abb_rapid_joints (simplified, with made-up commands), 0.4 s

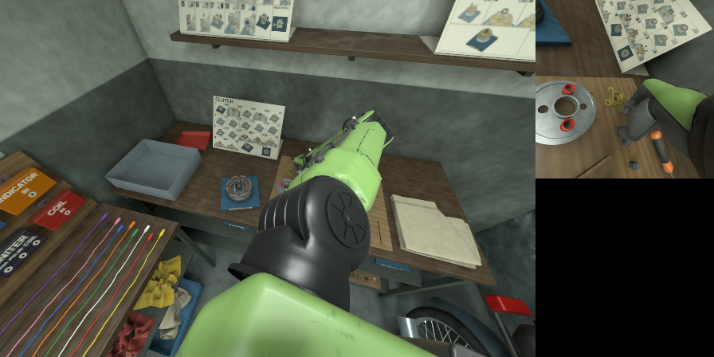R joints -58 73 70 -8 102, 168 -687 62, -14 -8 -99, 77 -64 -6, 14, tips 15 27 124, 15 68 125, 7 43 74, -10 40 66. Torso joints 884. Base. Head -66 52. Camera 81 -69 782, 25 -56 -79, -91 -41 0
MoveAbsJ [-58.2,73.2,69.9,-8.1,102.0], v10, fine, tool0;
g_MoveTo 14.1;
Set_thumb [14.8,26.5,124.3];
Set_index [14.9,67.9,125.2];
Set_middle [6.6,43.4,73.9];
Set_ring [-9.8,40.2,65.6];
Set_torso [883.9];
Set_base [0.0,0.0,0.0];
Set_head [-66.0,52.1];

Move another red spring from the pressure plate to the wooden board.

MoveAbsJ [-63.6,77.4,86.1,-34.8,116.3], v300, fine, tool0;
g_MoveTo 14.4;
Set_thumb [14.7,26.6,124.3];
Set_index [15.3,66.7,125.6];
Set_middle [6.5,43.4,73.7];
Set_ring [-9.8,40.2,65.7];
Set_torso [885.2];
